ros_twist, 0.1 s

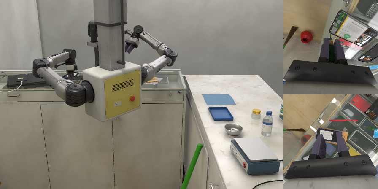R 400 -461 242, 0 71 -71, 99 8 8, 28. L 553 -65 86, 0 0 -100, 81 -59 0, 11. Base. Camera -1476 1177 866, 67 -64 -36, -69 -72 -1

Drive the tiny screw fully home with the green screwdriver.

right_twist: {linear: {x: 0.000, y: 0.000, z: 0.000}, angular: {x: 0.00, y: 0.00, z: 0.00}}
right_gripper: {position: 0.028}
left_twist: {linear: {x: -0.001, y: -0.001, z: -0.003}, angular: {x: 0.00, y: 0.01, z: 1.76}}
left_gripper: {position: 0.000}
cmd_vel: {linear: {x: 0.000, y: 0.000}, angular: {z: 0.00}}
